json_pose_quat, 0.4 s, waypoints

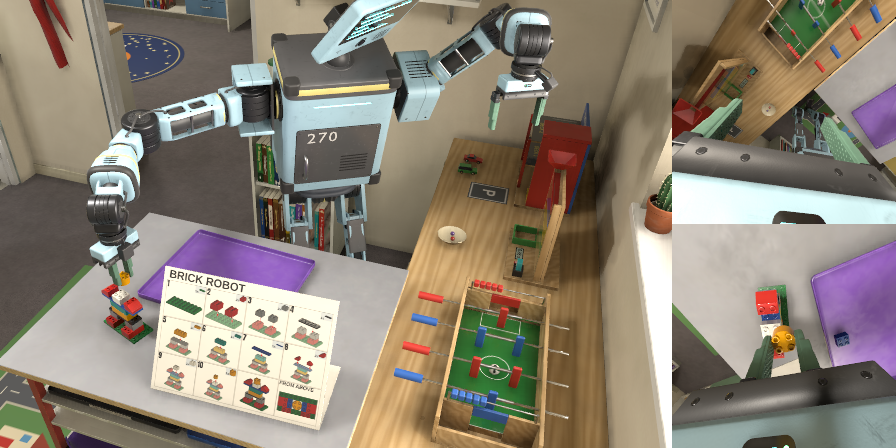R 442 -648 160, 0 1 -100, -72 69 1, 30. L 474 354 511, 0 0 -100, 0 -100 0, 110. Base. Camera 1686 -427 1175, -78 21 -59, 24 97 3
{"right": {"position": [0.442, -0.648, 0.160], "rotation": [0.000, 0.392, -0.920, -0.004], "gripper": 0.030}, "left": {"position": [0.474, 0.354, 0.511], "rotation": [0.000, 1.000, 0.000, 0.000], "gripper": 0.110}, "base": [0.000, 0.000, 0.000]}

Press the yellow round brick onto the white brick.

{"right": {"position": [0.460, -0.661, 0.145], "rotation": [-0.001, 0.333, -0.943, 0.001], "gripper": 0.000}, "left": {"position": [0.474, 0.354, 0.512]}}
